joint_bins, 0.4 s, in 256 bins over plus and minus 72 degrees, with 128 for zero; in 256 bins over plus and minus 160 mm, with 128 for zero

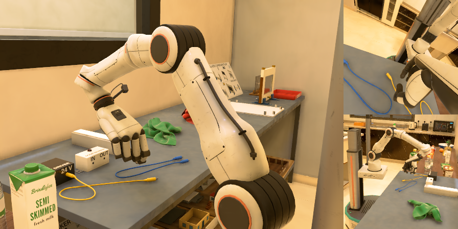R joints 25 32 79 -58 131 132, 480 -277 69, -3 -16 -99, -93 37 -3, 9, tips 25 45 154, 25 89 157, 9 62 105, -14 57 93, -30 56 85. Torso joints 371. Base. Camera -11 569 456, 38 -90 -23, -92 -39 2

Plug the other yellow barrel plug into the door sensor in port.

139 131 131 145 120 151 17 128 128 128 128 128 128 128 128 128 128 128 128 128 128 128 128 128 128 128
